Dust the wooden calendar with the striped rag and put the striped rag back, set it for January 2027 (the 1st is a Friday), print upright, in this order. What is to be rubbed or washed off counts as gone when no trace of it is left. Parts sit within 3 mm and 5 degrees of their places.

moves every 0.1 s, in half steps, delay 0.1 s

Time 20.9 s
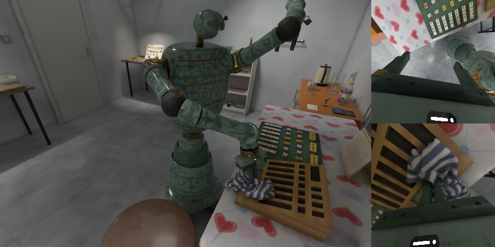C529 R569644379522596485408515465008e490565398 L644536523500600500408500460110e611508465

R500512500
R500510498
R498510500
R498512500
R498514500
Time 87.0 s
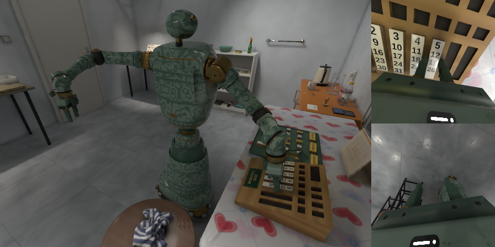C529 R342619474499600500499500600056e367545540 L591645373521597487450499414028e597604450

L497460530
L506460556500500502500
L518480582503500503500e519502569
L530500596505500505500e510514590
L534512603505500505500e500516601
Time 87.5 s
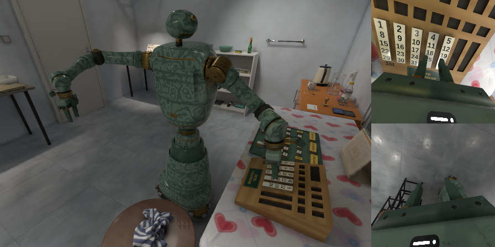C529 R342619474499600500499500600056e367545540 L592637384520597487450499414028e601602458

L534514603503498505500e493514605
L534512603503498505500e487510604
L536512604505500505500e478506604
L536512606505500505500e470502604
L535512607505500505504e465498599
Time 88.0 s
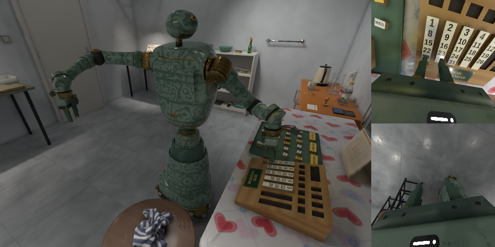C529 R342619474499600500499500600056e367545540 L601640412515598490450499414028e598606486

L534510605506500507500e461496592
L534510603507500511507e461490584
L534510603509500510500e463484577
L534508603509500512505e466480570
L535510599509502512500e469480557
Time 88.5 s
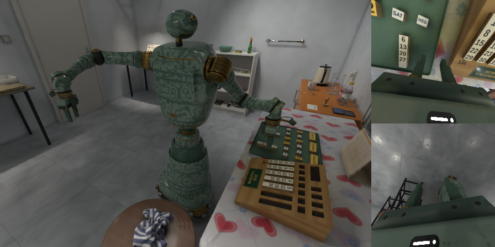C529 R342619474499600500499500600056e367545540 L610642440507600495450499414036e588604510

L531516591509502512500e470486545
L519524559e471502524
L508528525
L503522505
L502512501
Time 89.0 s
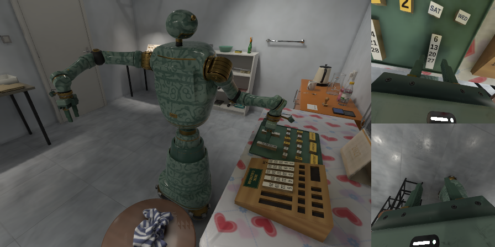C529 R342619474499600500499500600056e367545540 L616647458499600499449499414041e579603520

L500504500
hold
hold
hold
hold
L504514499500498500500
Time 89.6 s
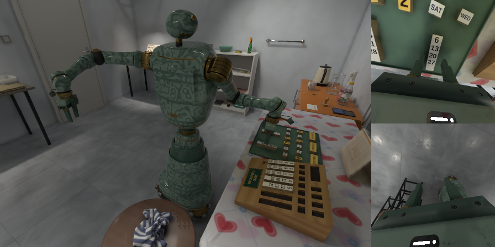C529 R342619474499600500499500600056e367545540 L616649459499600500449500414041e579604519

L506528499
L504532499
L502526500e483520488
L500516500
L500508500500500500500
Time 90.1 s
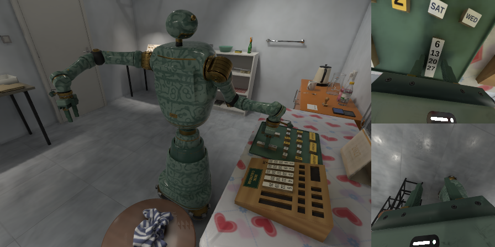C529 R342619474499600500499500600056e367545540 L617655458499600500450500414041e576608517

hold
hold
L500498500500500500476
hold
hold
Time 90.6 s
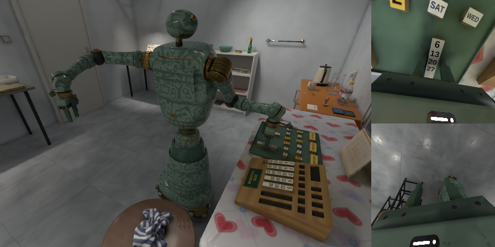C529 R342619474499600500499500600056e367545540 L617656458499600500450500414024e575609516

hold
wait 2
L500484502500500500490
L500466498
L493446481497500497500
L486436460497500495500e541472500
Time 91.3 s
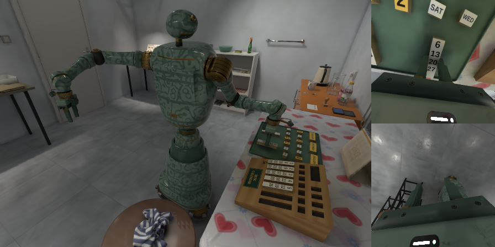C529 R342619474499600500499500600056e367545540 L617651458500600500450500414024e577606518

L476448434494500491500e542488477
L468470411491500488500e537506458
L465480401490500486500e536514444
L464482398490500486500e539514431
L463484400491500488500e538512421
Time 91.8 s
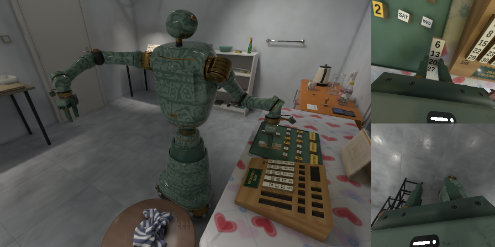C529 R342619474499600500499500600056e367545540 L609640437511599494450500413024e588604510

L463486398493500489500e543506413
L463488400494500493500e541500406
L463490400e537496398
L463492400498500499500e529494394
L463492398497500497500e521490392
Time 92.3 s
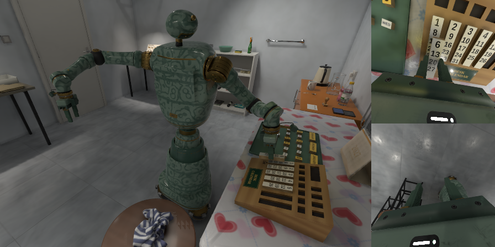C529 R342619474499600500499500600056e367545540 L599638409518598490450500413024e599605486

L463492398e511488392
L463492398496500499500e501488395
L463492402496500499500e492486401
L463494400e484484401
L466498403498500499500e475486407
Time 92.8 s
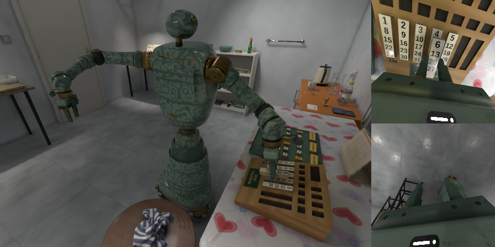C529 R342618474499600500499500600056e367545540 L589636382521597488451500413024e602601457

L470506411
L483516440498502499500
L497526472
L502526493
L502518500499500502500
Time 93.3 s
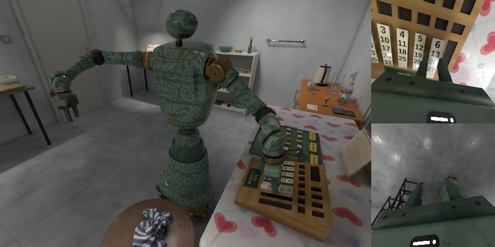C529 R342619474499600500499500600056e367545540 L585640365522597488450500413024e596599439

L500508500
L500504500
hold
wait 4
L500500502
L502504501500500502500
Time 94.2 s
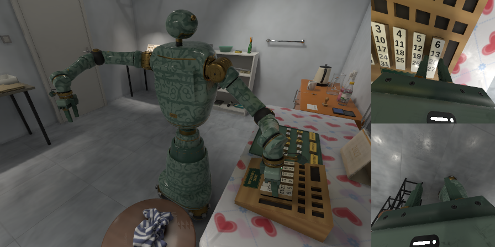C529 R342619474499600500499500600056e367545540 L585642365522597487450500413024e595600440

L502506500
L502508500
L502508500
L502510500
L502508500
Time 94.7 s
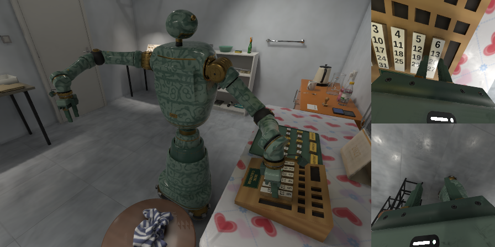C529 R342619474499600500499500600056e367545540 L585644365521597487450499413024e595601440

L502506500
hold
hold
L502500500500500500510
L502500500500500500504
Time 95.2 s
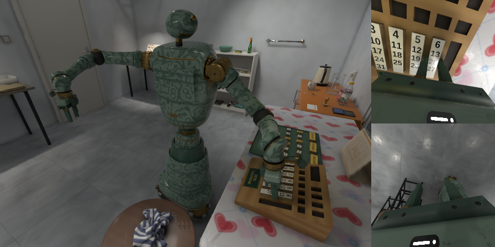C529 R342619474499600500499500600056e367545540 L585645365521597487450499413024e594601441

hold
hold
hold
hold
L497484503
L494468510
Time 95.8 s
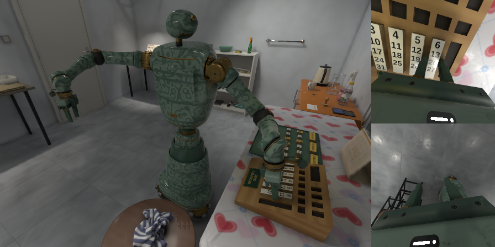C529 R342619474499600500499500600056e367545540 L585645365521597487450499413028e594601440

L502458533500500502500
L512462559e527496543
L526480580503500503500e527508568
L536500596505500505500e522516589
L544508603e517518601
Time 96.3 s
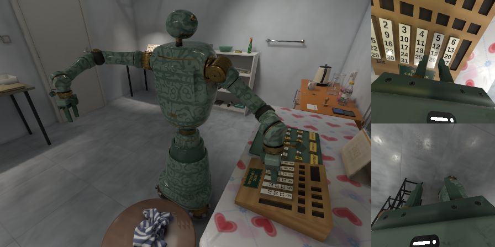C529 R342619474499600500499500600056e367545540 L589637378519597488450499413028e600601449

L544508603503498503500e507516605
L544510604505498505500e502512607
L544510604e493510605
L544510603505500503500e485508605
L544508603503500503500e476504603
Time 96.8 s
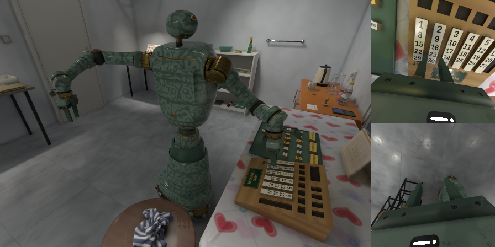C529 R342619474499600500499500600056e367545540 L600639406515598490451499413028e601605477

L544508603503500505500e469502598
L544508603505500505503e465498591
L544508603505498505500e461494586
L544508603505498505503e460492580
L541506601505500505500e460490572
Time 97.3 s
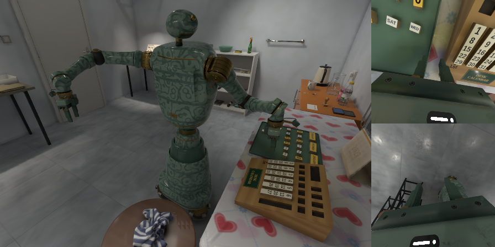C529 R342619474499600500499500600056e367545540 L611641433510599493451499413032e592605503

L543504601505500505500e460488563
L544504603503498505500e460484557
L543504601503498505505e465484550
L543504601505500505500e469484543
L543504601506500507500e474484535
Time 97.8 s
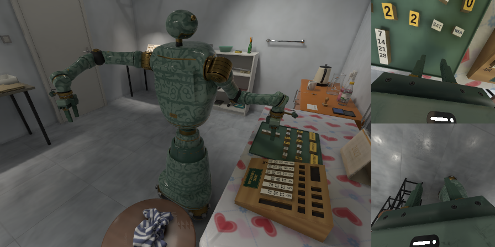C529 R342619474499600500499500600056e367545540 L623642460506600496452499412037e581602520

L543504601506500507500e479484530
L543506599503500505504e481486525
L540508595503498505500e486490518
L536512586505498505500e492494510
L525522558
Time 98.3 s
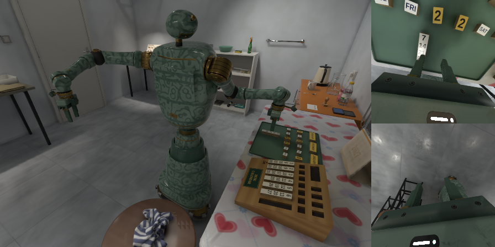C529 R342619474499600500499500600056e367545540 L634644487499600499452498412041e575598527

L513528526
L503522505
L500512500
hold
hold
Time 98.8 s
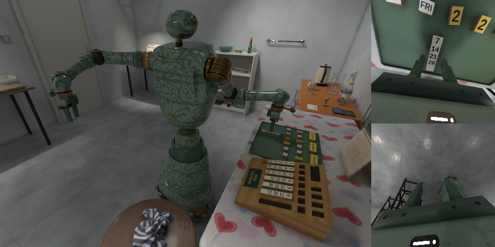C529 R342619474499600500499500600056e366545540 L636649492499600500452500412041e574600527

hold
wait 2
L502514500
L503528497500502500500
L501532498
L500526500
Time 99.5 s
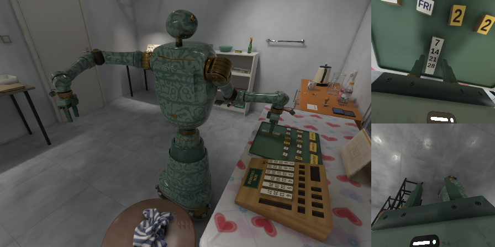C529 R342619474499600500499500600056e366545540 L637653492499600500451500413041e573602525

L500516500
L500506500
Le499506494
hold
hold
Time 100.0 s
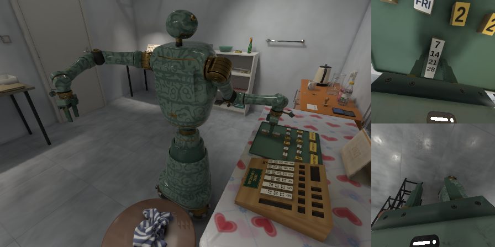C529 R342618474499600500499500600056e367545540 L637656492499600500451500413041e572604524

L500500500500500500476
hold
hold
hold
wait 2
L500484500500500500490
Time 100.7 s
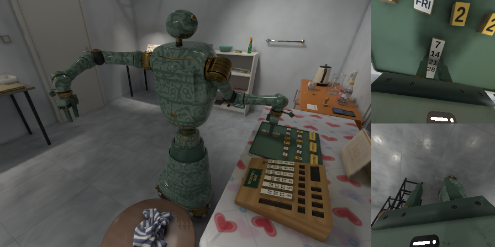C529 R342619474499600500499500600056e367545540 L637656492499600500451500413024e572604523

L500466498
L493448481498500499500
L482440459
L471454431497500497500e513488503
L462478411496500493500e509508487
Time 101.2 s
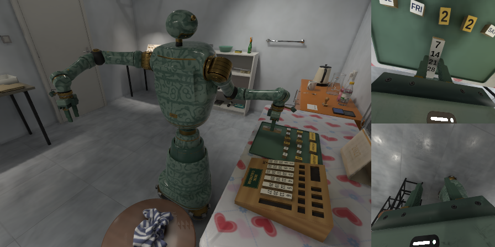C529 R342619474499600500499500600056e367545540 L634644486501600499451500413024e575599527

L457488401496500493500e512514481
L457490399494500493500e519514475
L457490401494502493500e523514470
L457490401494502493500e528514464
L457488399494500493500e535512456
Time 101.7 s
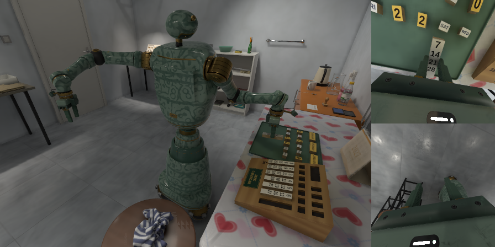C529 R342619474499600500499500600056e366545540 L622641459508600496451500413024e579602521

L457488401494500493500e539510451
L457490399494502493500e541512442
L457490399494502493500e543512434
L457490401495500495500e544508427
L457492401495500495500e544504419
